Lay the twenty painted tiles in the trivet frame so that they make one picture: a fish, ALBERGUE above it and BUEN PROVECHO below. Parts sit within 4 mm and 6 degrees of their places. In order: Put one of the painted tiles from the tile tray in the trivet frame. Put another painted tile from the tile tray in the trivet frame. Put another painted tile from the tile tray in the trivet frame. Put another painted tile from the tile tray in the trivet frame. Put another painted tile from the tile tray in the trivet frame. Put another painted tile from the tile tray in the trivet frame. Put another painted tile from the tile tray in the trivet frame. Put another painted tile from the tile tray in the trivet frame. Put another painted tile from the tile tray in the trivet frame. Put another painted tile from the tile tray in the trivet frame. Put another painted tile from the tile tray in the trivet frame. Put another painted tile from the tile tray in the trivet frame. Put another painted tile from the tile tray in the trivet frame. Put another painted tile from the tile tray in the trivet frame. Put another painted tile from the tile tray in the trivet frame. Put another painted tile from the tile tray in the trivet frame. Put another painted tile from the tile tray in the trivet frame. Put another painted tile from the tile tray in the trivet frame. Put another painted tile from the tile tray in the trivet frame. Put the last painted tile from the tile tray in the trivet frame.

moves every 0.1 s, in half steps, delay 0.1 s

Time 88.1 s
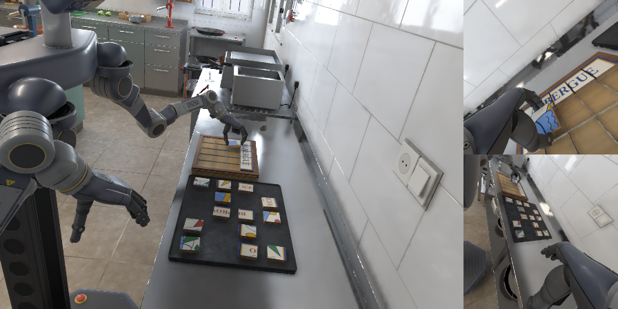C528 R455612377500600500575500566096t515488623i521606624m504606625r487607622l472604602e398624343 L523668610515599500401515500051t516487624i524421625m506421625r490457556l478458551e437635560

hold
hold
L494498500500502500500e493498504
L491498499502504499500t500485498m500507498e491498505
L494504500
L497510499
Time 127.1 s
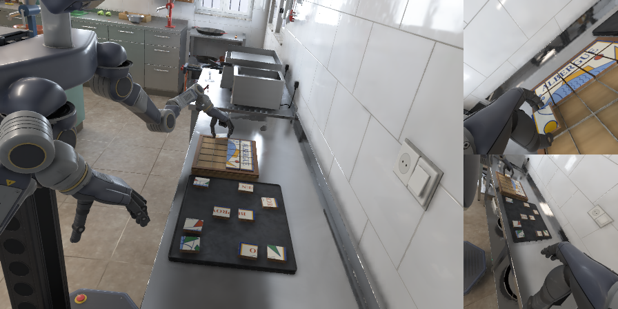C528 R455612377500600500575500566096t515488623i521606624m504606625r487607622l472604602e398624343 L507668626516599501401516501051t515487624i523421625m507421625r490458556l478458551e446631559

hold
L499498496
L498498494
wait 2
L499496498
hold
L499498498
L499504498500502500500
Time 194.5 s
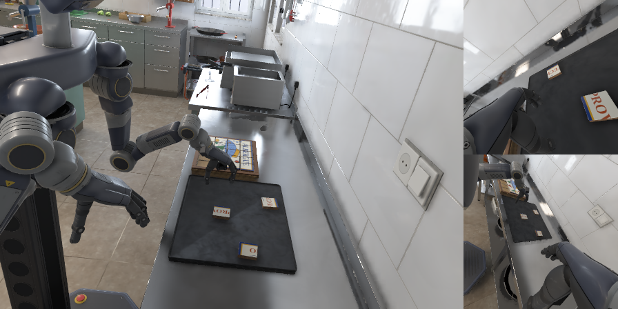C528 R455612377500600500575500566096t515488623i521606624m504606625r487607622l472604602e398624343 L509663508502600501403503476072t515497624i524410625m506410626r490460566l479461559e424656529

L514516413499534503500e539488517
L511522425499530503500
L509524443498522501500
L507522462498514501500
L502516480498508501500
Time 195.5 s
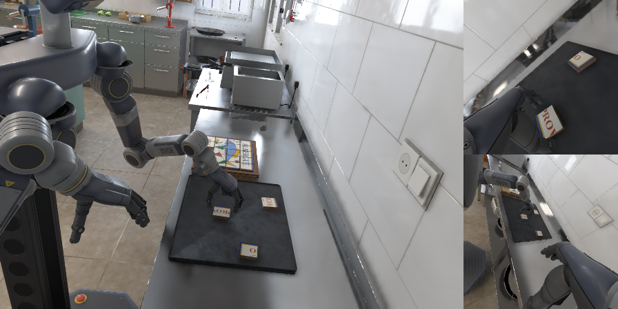C528 R455612377500600500575500566096t515488623i521606624m504606625r487607622l472604602e398624343 L513671485500600500400500506072t515497624i524410625m506410626r490460566l479461559e431654531

L498510501t500496500i500505500m500504500
L499520503t500495500m500505500
L499522503i500505500m500505500
L499516503t500495500i500505500m500505500
Lt500496500i500505500m500505500
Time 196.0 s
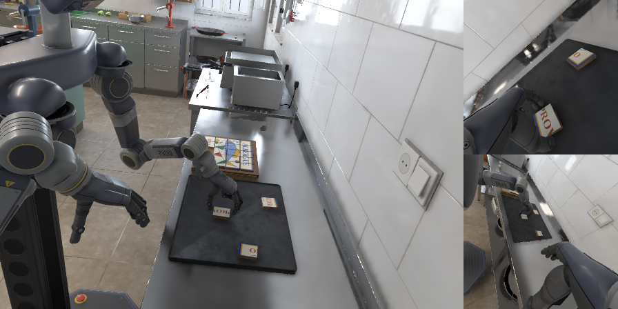C528 R455612377500600500575500566096t515488623i521606624m504606625r487607622l472604602e398624343 L513675485500600500400500506063t515493624i524415625m506415626r490460566l479461559e428655529

Lt500496500i500505500m500505500
Lt500496500i500505500m500505500
Lt500496500i500505500m500505500
Lt500501500i499500500m500502500
L496500501t500494500i500502500m500502499r500500499
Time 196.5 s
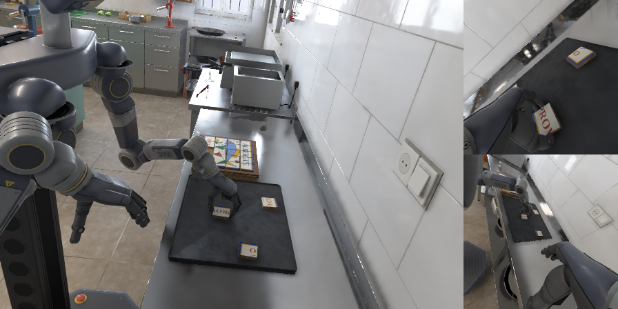C528 R455612377500600500575500566096t515488623i521606624m504606625r487607622l472604602e398624343 L513675485500600500400500506053t515489625i524421625m506421626r490460566l479461559e428655529

Lt500488499i499504500m500504499r500500497l500500498
Lt501483498i500507499m500506498
Lt501485498r500500497l501500497
Lt501485498i500509499m500509498r500500497
L499498503i499509499l501499497
L499488503r500500497
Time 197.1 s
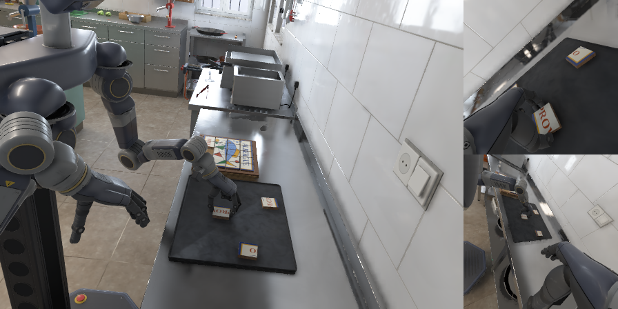C528 R455612377500600500575500566096t515488623i521606624m504606625r487607622l472604602e398624343 L513675485500600500400500506051t515488624i524422625m506421625r490460561l479461556e428655529

L499476503i499508499r500500497l500500498
L496464514500494500500l500500498
L493456532500486500500t501484498r500499497l500500498
L489458556499478498500e494498508
L483464577501470496500e475504502
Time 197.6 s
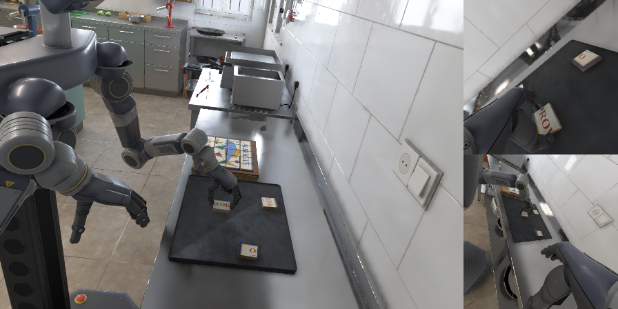C528 R455612377500600500575500566096t515488623i521606624m504606625r487607622l472604602e398624343 L513667490500600500400500499051t515488624i524422625m506422625r491459558l479460553e430654531

L478474595501460496500r499499499l500499499e463510489
L477484604501454497500e457512478
L477492609501454497500e457512472
L477496611503454497500r500499499l500499499e463510470
L477500611503454497500e470508474
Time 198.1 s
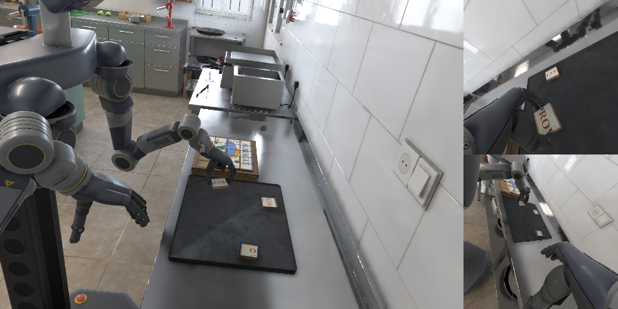C528 R455612377500600500575500566096t515488623i521606624m504606625r487607622l472604602e398624343 L507662520504600501410504457051t515488624i524422625m506422625r490458556l478459551e419657524

L477500611503454497500e480504483
L477500611505454496500e490502495
L478500608505454496500
L478500608503452497500
L477498609503452497500
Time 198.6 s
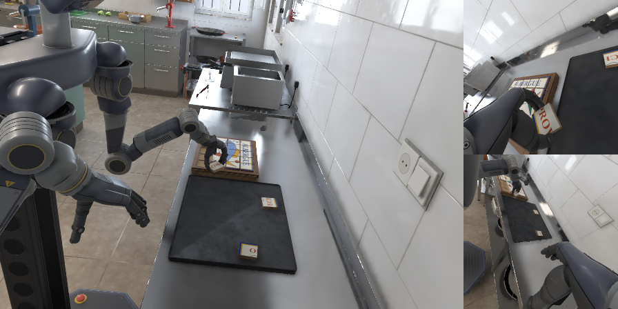C528 R455612377500600500575500566096t515488623i521606624m504606625r487607622l472604602e398624343 L502662547506600506434508426051t515488624i524422625m506422625r490458556l478458551e417657524

L477498611506454498500
L477500611506454498500e512490542
L478502608506454498500
L478506606506454498500
L480512595504460499500
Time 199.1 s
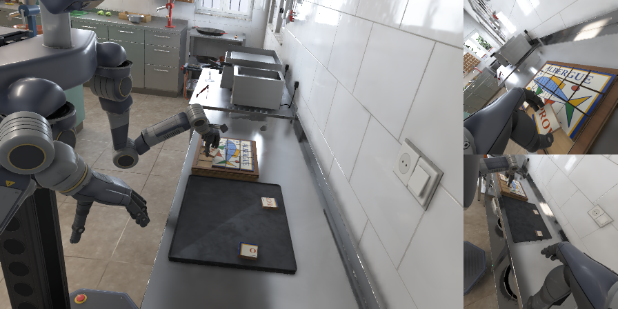C528 R455612377500600500575500566096t515488623i521606624m504606625r487607622l472604602e398624343 L496663577504599512472513405051t515488624i524422625m506422625r490458556l478458551e420655534

L483516583504464499500
L487518563504474501500
L492516540503482501500e504492518
L494512521502490499500e500494513
L495506510502496499500e499498504
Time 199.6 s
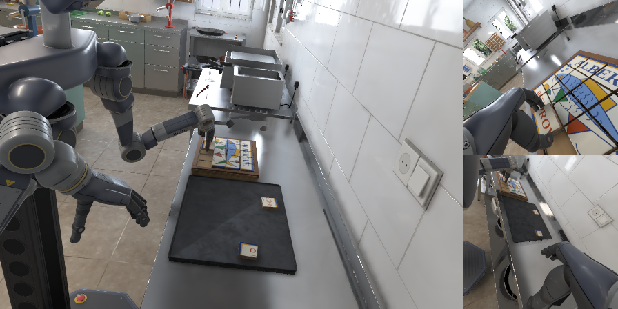C528 R455612377500600500575500566096t515488623i521606624m504606625r487607622l472604602e398624343 L493668595500599515498515401051t515488624i524422625m506422625r490458556l478458551e423652539

L497502503
hold
hold
hold
L497498497
L496500495499500498500
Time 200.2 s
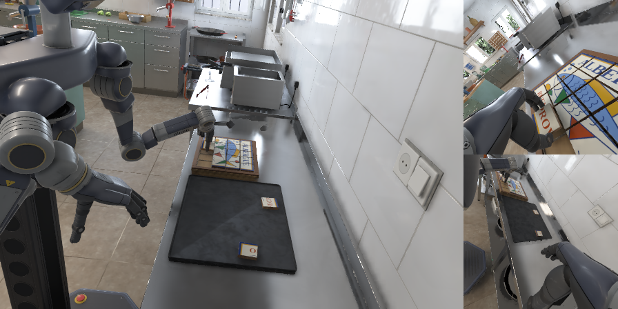C528 R455612377500600500575500566096t515488623i521606624m504606625r487607622l472604602e398624343 L492668595500599516499516401051t515488624i524422625m506422625r490458556l478458551e422652539

L497504497
L497510499
L498516501
L498516501
L497510499
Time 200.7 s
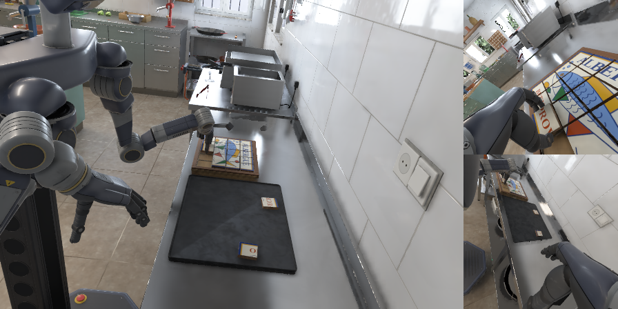C528 R455612377500600500575500566096t515488623i521606624m504606625r487607622l472604602e398624343 L492671595501599516499516401051t515488624i524422625m506422625r490458556l478458551e422653537

L497506499
hold
hold
Lt500488499i500506499m500505499
L498498501t500496500i500502500m500502500
Lt500501500i500499500m500499500
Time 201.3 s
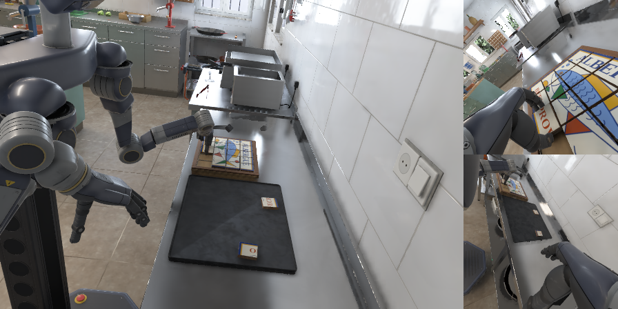C528 R455612377500600500575500566096t515488623i521606624m504606625r487607622l472604602e398624343 L492672595501599516499516401051t515488624i524422625m506422625r490458556l478458551e421653537

L500496500t500502500i500498500m500498500
L500490500t500503500i500497500m500497500
L499482498t500504500i500496500m500496500
L505476488t500507500i500490500m500490500r500500503l500500503
L515472476498498501500r500501504l500501503
